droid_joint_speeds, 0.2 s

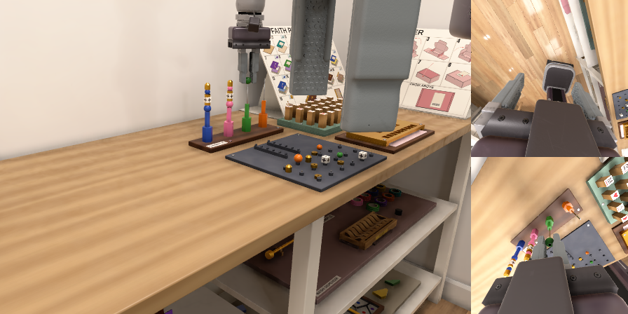R joints 51 59 16 62 0 43 33, 382 -583 142, 0 0 -100, -99 -12 0, 16. L joints 1 20 37 83 0 40 -1, 470 197 254, 0 0 -100, 0 -100 0, 94. Torso joints 840. Base. Camera 576 457 303, -15 -93 -33, -99 15 3

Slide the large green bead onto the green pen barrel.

[0.00, 0.30, 0.01, -0.19, 0.00, -0.12, 0.00, 0.85, 0.00, 0.00, 0.00, 0.00, 0.00, 0.00, 0.00, 0.00, 0.000, 0.000, 0.000, 0.00]
